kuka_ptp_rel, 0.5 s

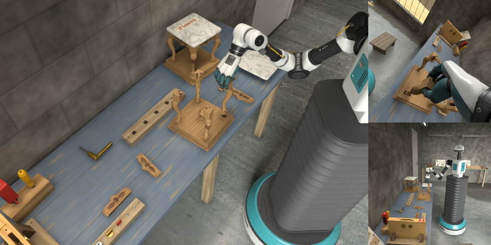R joints 19 22 117 50 -102 -27, 456 -229 260, 0 0 -100, 63 78 -1, 26, tips 15 26 124, 20 66 126, 4 67 126, -12 60 122, -28 62 109. Torso joints 457. Base. Camera 676 765 1268, -2 -62 -79, -100 3 0

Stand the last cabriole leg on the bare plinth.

PTP_REL {A1 -0.11, A2 -0.04, A3 0.08, A4 0.12, A5 0.11, A6 -0.42}
GRIP(11.0)
SET_thumb({thumb_x -1.0, thumb_y -0.3, thumb_z 0.3})
